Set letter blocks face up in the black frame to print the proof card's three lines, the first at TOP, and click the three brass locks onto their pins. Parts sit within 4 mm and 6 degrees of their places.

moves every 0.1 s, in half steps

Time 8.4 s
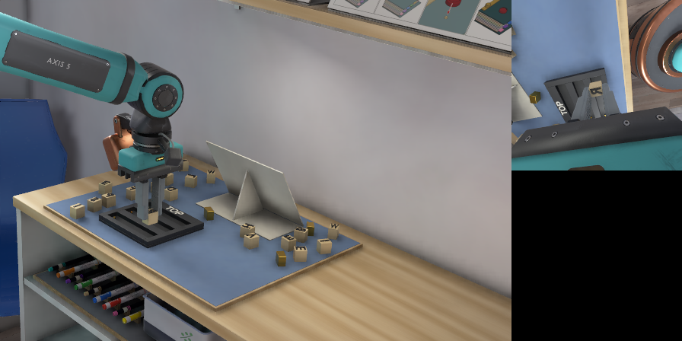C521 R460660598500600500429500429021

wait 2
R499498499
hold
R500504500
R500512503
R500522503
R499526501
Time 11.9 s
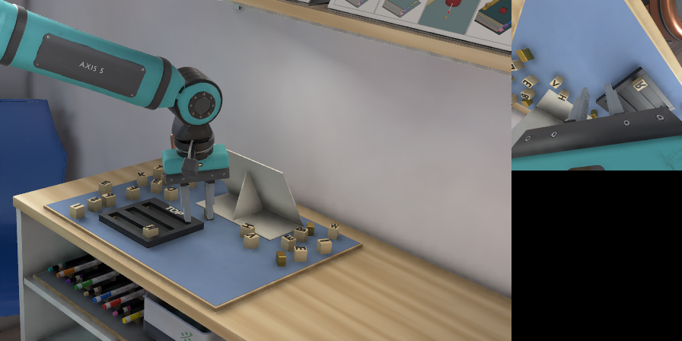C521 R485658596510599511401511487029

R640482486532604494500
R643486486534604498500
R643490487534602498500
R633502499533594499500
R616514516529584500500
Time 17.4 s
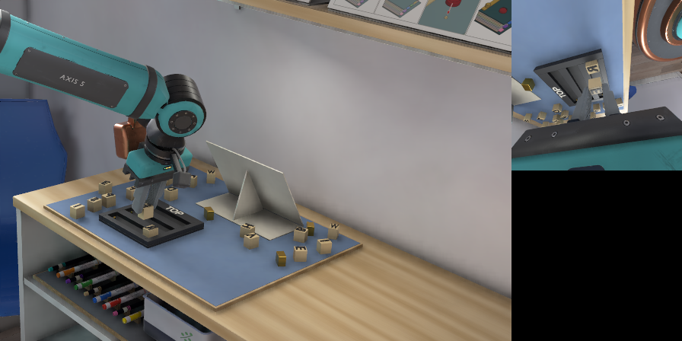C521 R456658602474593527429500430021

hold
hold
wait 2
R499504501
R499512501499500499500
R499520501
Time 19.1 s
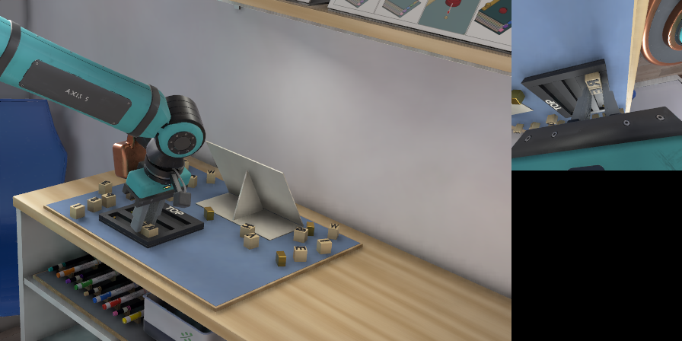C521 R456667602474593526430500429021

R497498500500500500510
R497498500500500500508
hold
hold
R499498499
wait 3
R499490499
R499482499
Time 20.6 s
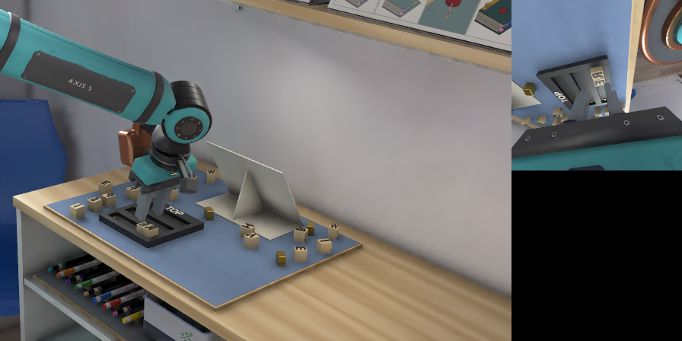C521 R461661602475593525429500429029

R623488490494508494500
R653494487493510493500
R664496485493510493500
R659498484491508492500
R644500487494508492500
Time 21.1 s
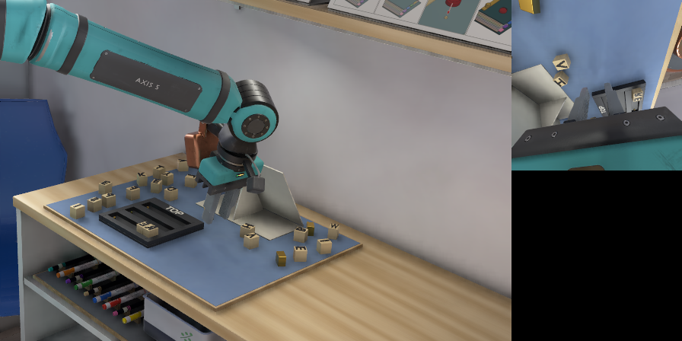C521 R490660599479595522425499433029

R613504490494506492500
R582508494
R547510497
R521512500498502499500
hold
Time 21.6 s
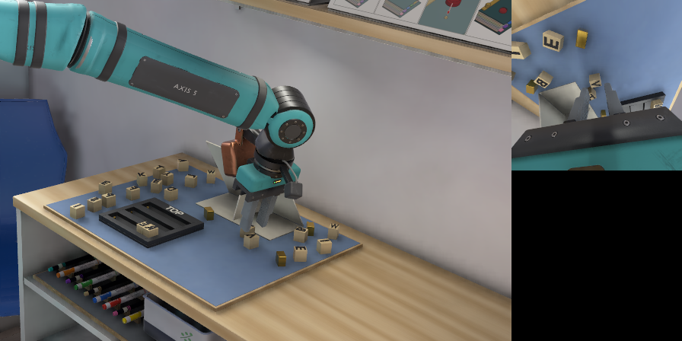C521 R507662598483596520423500436029

hold
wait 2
R499504502
R499510502
R499518502
R499524502
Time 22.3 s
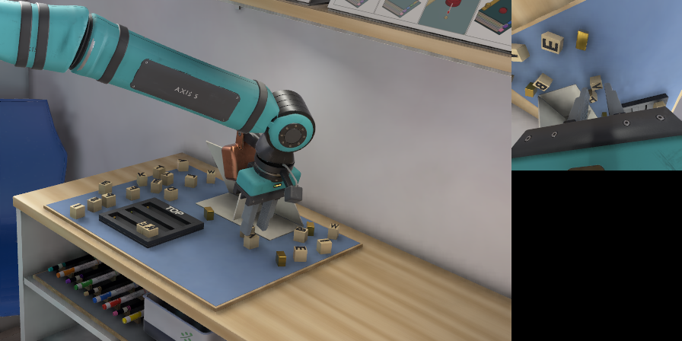C521 R507664598483597520423500436029

R497524500
R497522500
R497514500
hold
hold
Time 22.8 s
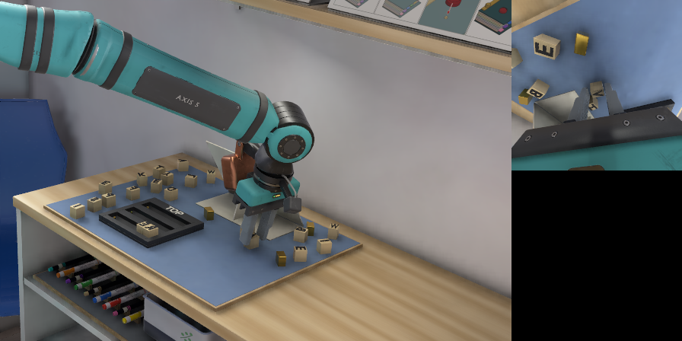C521 R507669599483596520423500436029

hold
R498498499500500500471
hold
hold
R497498500
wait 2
R497486500
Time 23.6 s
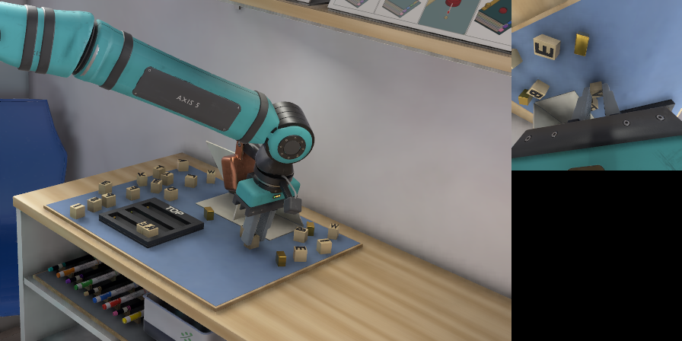C521 R507669598483596520423500436021

R497474500
R497458500
R496450499498504499500
R489446501496518499500
R476446504492536501500
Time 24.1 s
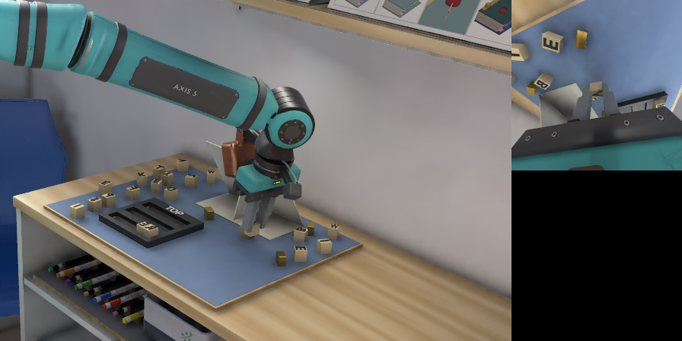C521 R507661598484597520421499438021

R460452507486560502500
R445458506483580503500
R437466506480596503500
R432474508480602501500
R432484509479604501500
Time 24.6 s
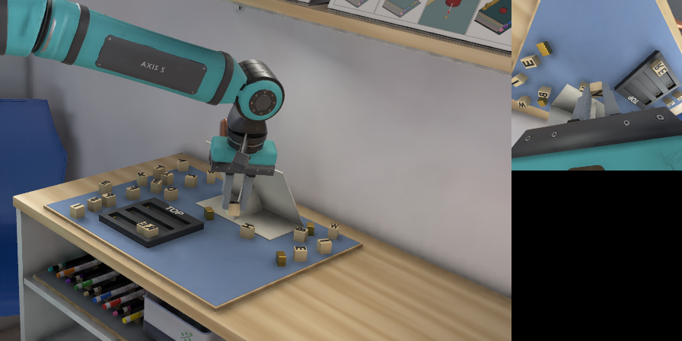C521 R496653600492599514401493492021

R433492507482606499500
R432498507484606497500
R432502506485608496500
R433504506487608495500
R433506506489608493500
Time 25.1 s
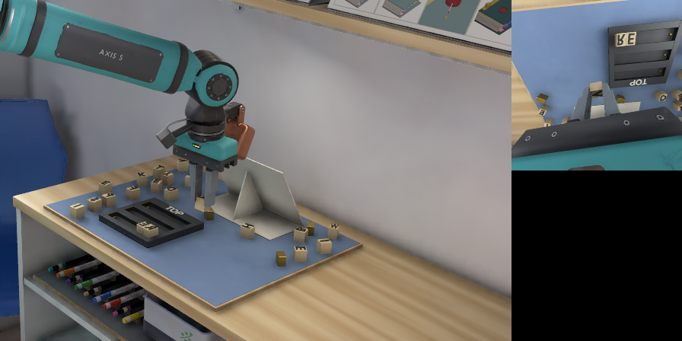C521 R482653601501600504425498566021

R434506507489606491500
R432504506490606487500
R433506507493606484500
R432506508494606483500
R433508508496606481500
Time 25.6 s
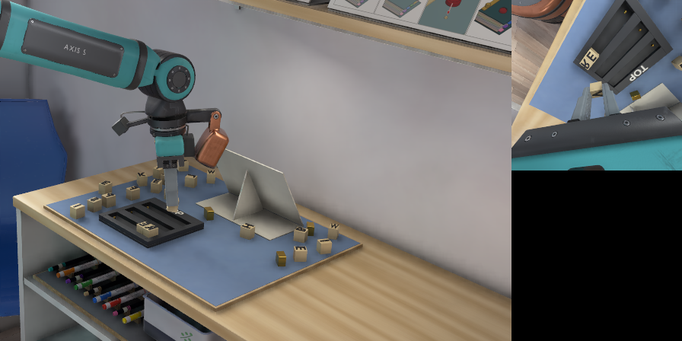C521 R468655603510599493494507600021

R434508506499604480500
R438508504500598478500
R445508504503586479500
R458508503501568482500
R469512502502550487500
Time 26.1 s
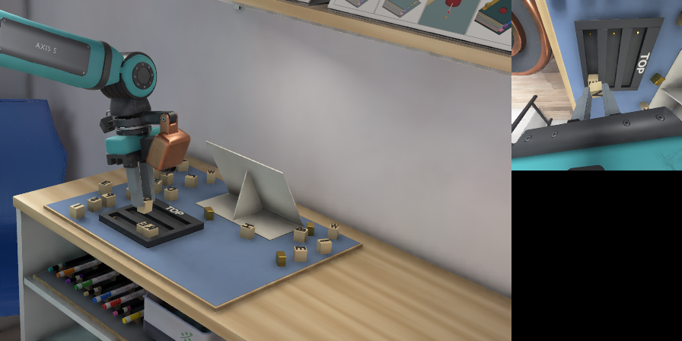C521 R456657604518597484559503581021

R481514501501532492500
R490512501
R494506500
R497502500500502500500
hold
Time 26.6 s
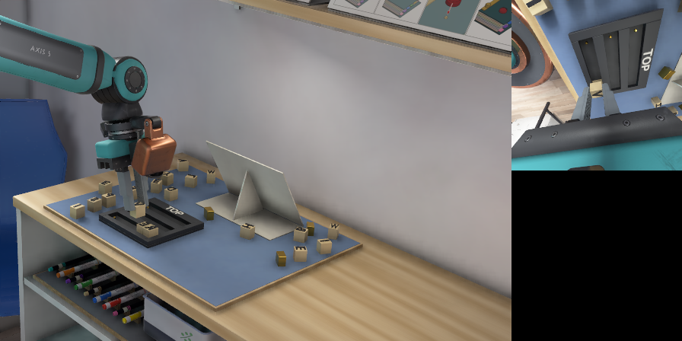C521 R454660605519596482570500572021

hold
R499498499
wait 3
R500498497
hold
hold
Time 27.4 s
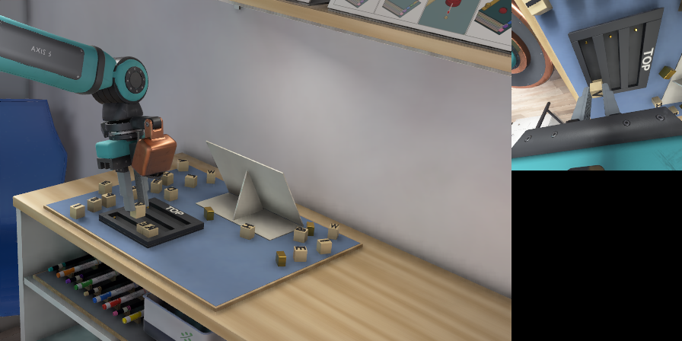C521 R454660605518596481570500571021

hold
R497504500
R497512500
R497520500
R499526499
R499526499
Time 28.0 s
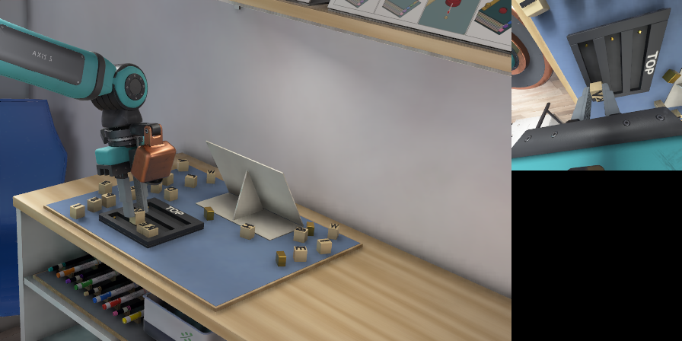C521 R453663605518596481570500571021

R500524500
R501520499
R500516497
R501510496
R500504497
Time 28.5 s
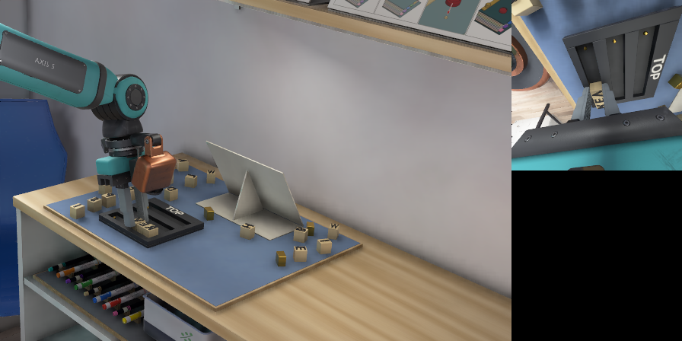C521 R454667605518596481570500571021

hold
hold
R499498499500500500510
R499498499500500500508
hold
hold
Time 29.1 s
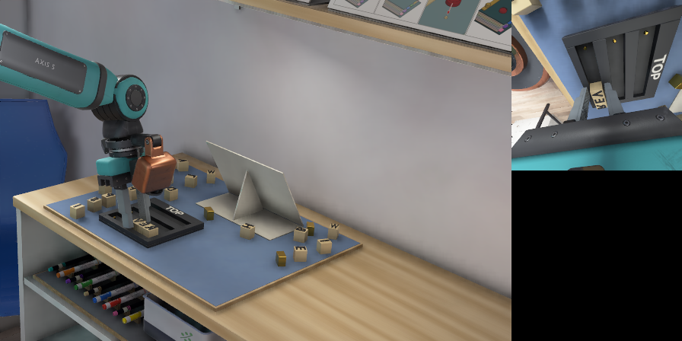C521 R454668604518596481570500571029

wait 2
R499492499
R499484499
R499474499
R501468499501502499500
R517466500506512497500
